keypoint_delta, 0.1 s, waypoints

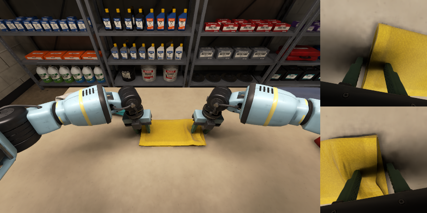R 185 501 328, -12 99 0, 99 12 0, 52. L -80 501 329, 13 99 0, 99 -13 0, 43. Base. Head 0 46. Camera 1338, 0 72 70, 100 0 0

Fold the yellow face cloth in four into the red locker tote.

R500502500500500499500500501 L500502500500500499500500501 B500500500 E500498
